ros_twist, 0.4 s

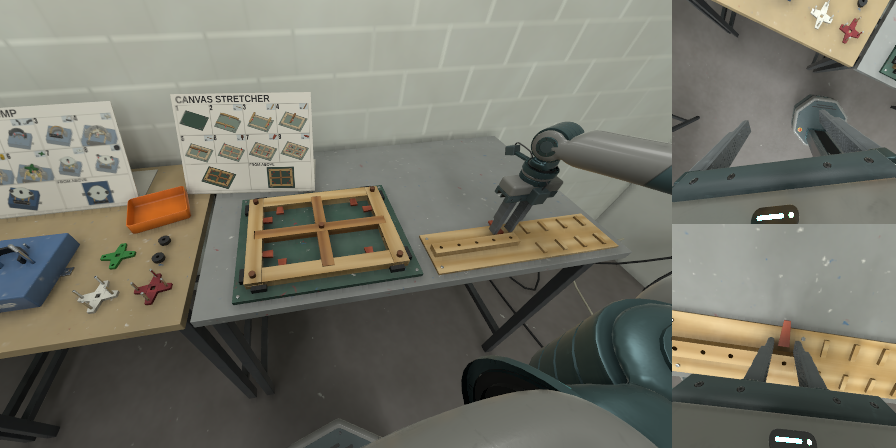R 394 -668 23, 0 0 -100, -25 -97 0, 37. L 340 432 302, 0 0 -100, 28 -96 0, 128. Base. Head -25 46. Camera 126 -35 566, 63 -29 -72, -42 -91 0

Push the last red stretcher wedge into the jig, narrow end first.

right_twist: {linear: {x: 0.000, y: 0.000, z: -0.018}, angular: {x: 0.00, y: 0.00, z: 0.00}}
right_gripper: {position: 0.037}
left_twist: {linear: {x: 0.000, y: 0.000, z: 0.000}, angular: {x: 0.00, y: 0.00, z: 0.00}}
left_gripper: {position: 0.128}
cmd_vel: {linear: {x: 0.000, y: 0.000}, angular: {z: 0.000}}
head: {pan: 0.00, tilt: 0.00}
